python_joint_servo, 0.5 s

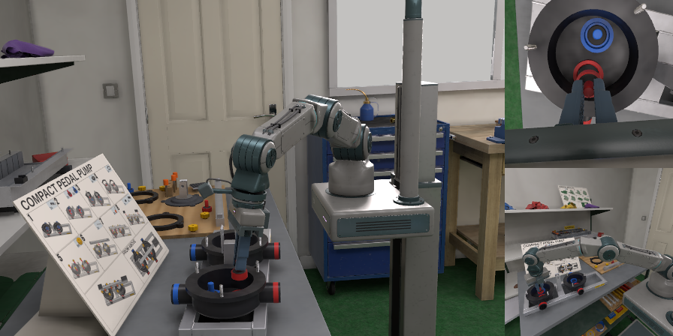R joints -65 65 -13 37 4 73 48, 439 628 978, 17 3 -98, 19 -98 1, 11. Torso joints 545. Base. Camera 452 1627 1399, -5 -97 -22, -100 6 -4
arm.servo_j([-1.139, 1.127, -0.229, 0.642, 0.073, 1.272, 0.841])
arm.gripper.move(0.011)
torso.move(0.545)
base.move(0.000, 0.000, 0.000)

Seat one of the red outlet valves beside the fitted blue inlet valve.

arm.servo_j([-1.139, 1.155, -0.219, 0.699, 0.077, 1.183, 0.836])
arm.gripper.move(0.000)
